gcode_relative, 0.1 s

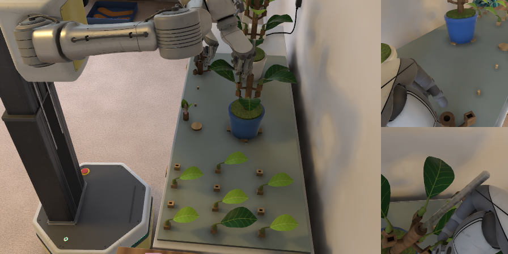R 640 -81 272, -3 -3 -100, 61 -79 1, 0, tips 17 39 134, 17 61 136, 7 48 68, -11 46 60. L 515 287 72, -30 -36 -89, -77 64 0, 23, tips 14 -23 134, 17 -78 136, 7 -47 80, -11 -43 71. Base. Camera 509 -1104 998, -2 73 -68, 100 2 -1

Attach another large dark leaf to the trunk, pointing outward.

T1 G91 G1 X-0.3 Y-1.4 Z-0.9 A0.0 B0.0 C0.0 S0.1
T2 G91 G1 X0.0 Y0.0 Z0.0 A0.0 B0.0 C0.0 S23.0
